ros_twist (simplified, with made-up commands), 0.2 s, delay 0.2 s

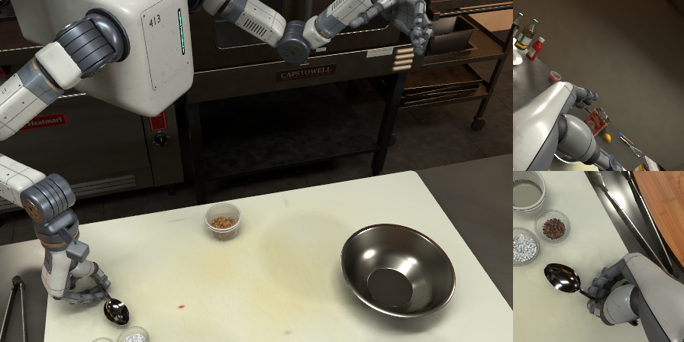R 236 -428 32, 28 47 -84, -27 -80 -54, 5, tips 15 36 124, 23 56 126, 6 56 126, -10 40 66, -22 39 60. L 530 82 392, -10 -99 -13, -99 12 -11, 96, tips 15 12 123, 21 -106 124, 4 -106 125, -13 -107 122, -28 -104 102. Camera 718 -714 785, -35 64 -69, 87 50 1

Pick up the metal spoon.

right_twist: {linear: {x: 0.000, y: 0.000, z: 0.000}, angular: {x: 0.00, y: 0.00, z: 0.00}}
right_gripper: {position: 0.000}
right_thumb: {thumb_x: 0.002, thumb_y: 0.017, thumb_z: -0.013}
right_index: {index_x: -0.004, index_y: -0.001, index_z: -0.008}
right_middle: {middle_x: -0.001, middle_y: -0.003, middle_z: -0.005}
right_ring: {ring_x: 0.000, ring_y: 0.000, ring_z: -0.010}
right_little: {little_x: 0.002, little_y: 0.000, little_z: -0.007}
left_twist: {linear: {x: 0.000, y: 0.000, z: 0.000}, angular: {x: 0.00, y: 0.00, z: 0.00}}
left_gripper: {position: 0.096}
left_thumb: {thumb_x: 0.000, thumb_y: 0.000, thumb_z: 0.000}
left_index: {index_x: 0.000, index_y: 0.000, index_z: 0.000}
left_middle: {middle_x: 0.000, middle_y: 0.000, middle_z: 0.000}
left_ring: {ring_x: 0.000, ring_y: 0.000, ring_z: 0.000}
left_little: {little_x: 0.000, little_y: 0.000, little_z: 0.000}
